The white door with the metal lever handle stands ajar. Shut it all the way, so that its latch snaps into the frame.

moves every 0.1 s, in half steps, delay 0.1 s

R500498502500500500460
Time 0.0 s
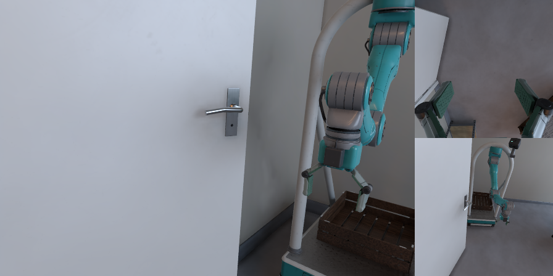C514 R569567397500600500579500438096

R495498510502500504460
R486498521501502512460
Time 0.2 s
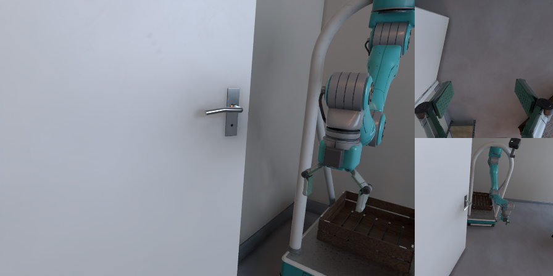C514 R569567397499600501579501438094

R473502542504504520460
R457504563508504529460
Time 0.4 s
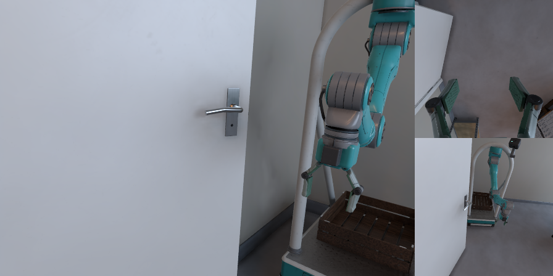C514 R566567401492600502577508437063

R448504574509504533460
R447504580511504533460
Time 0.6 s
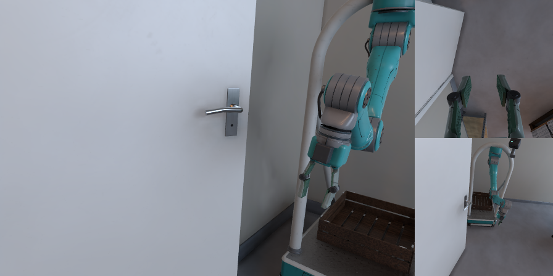C514 R561568407483598504576516436038

R447504580513502533469
R447502580518502532500
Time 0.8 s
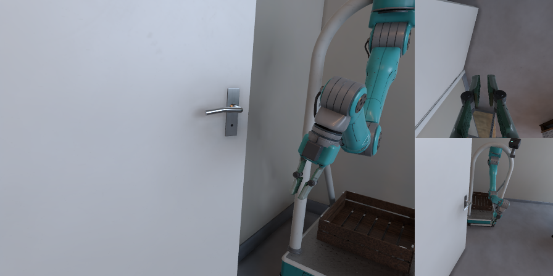C514 R554569418468594510571531437000

R447502580520502532500
R449502580520502530500
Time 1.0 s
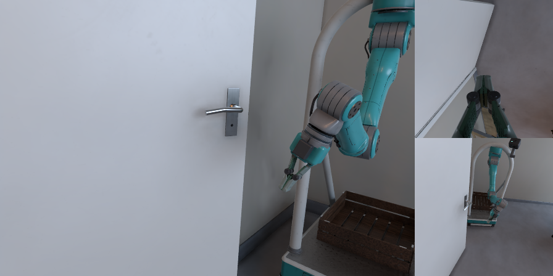C514 R550569424460591515568540438000

R449502580522502528500
R449502580524502528500
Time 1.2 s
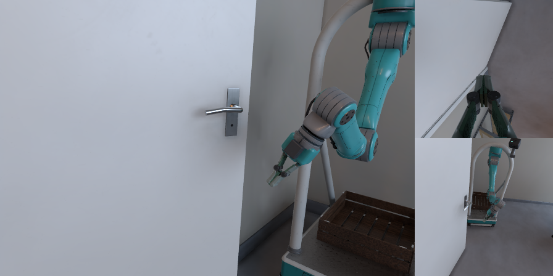C514 R544569433451585522562551441000

R453500582526502526500
R455500585528502524500
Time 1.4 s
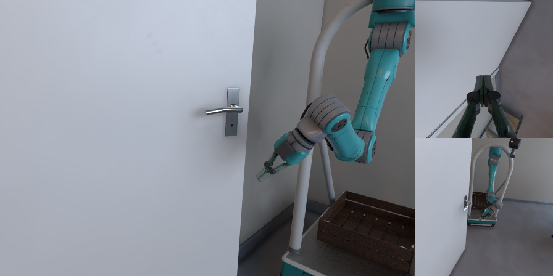C514 R538570442443577529556562446000

R455498583528504524500
R455498583528504522500
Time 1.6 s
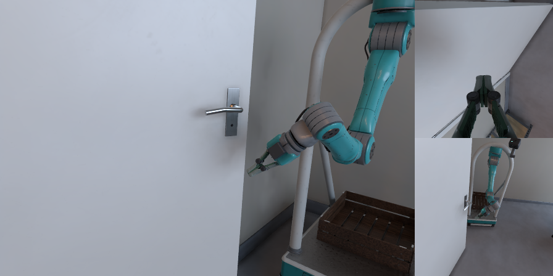C514 R533570451437568537550572452000

R462496577530504521500
R468496568530504521500
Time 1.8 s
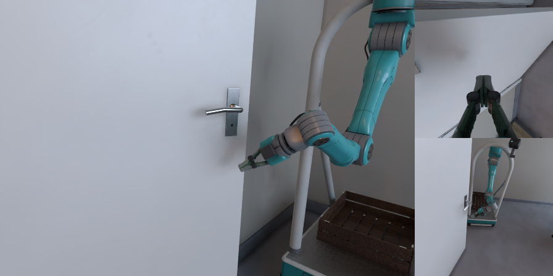C514 R529570460433559545543581460000

R476496550527504516500
R485498533519504510500
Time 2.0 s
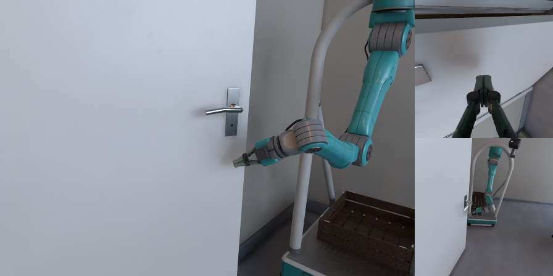C514 R525570467430549552537587468000

R495496518509502507500
hold
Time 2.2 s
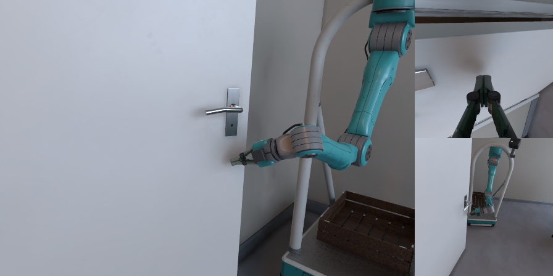C514 R524570470429543556534590474000

hold
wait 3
R500496502
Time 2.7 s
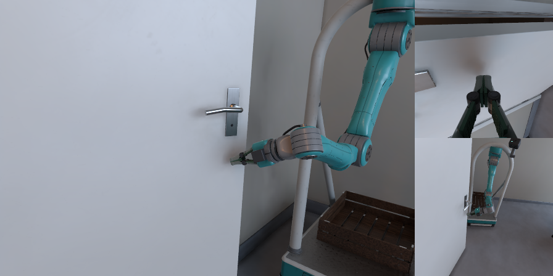C514 R524570470429542556533591474000

hold
R502496502
hold
